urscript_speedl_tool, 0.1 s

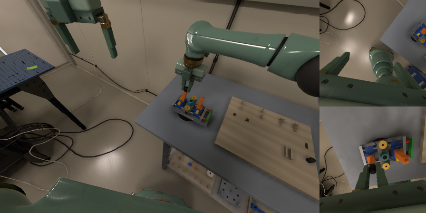R 120 356 387, 0 100 0, 84 0 -54, 17. L -186 156 324, 0 100 0, 98 0 -19, 110. Base. Camera 514, 0 78 62, 100 0 0

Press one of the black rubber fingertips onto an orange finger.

speedl(in_tool([0.000, 0.000, 0.000, 0.00, 0.00, 0.00]), a=5) # right
rq_move(254) # right
speedl(in_tool([0.000, 0.000, 0.000, 0.00, 0.00, 0.00]), a=5) # left
rq_move(0) # left
set_base([0.000, 0.000, 0.00])
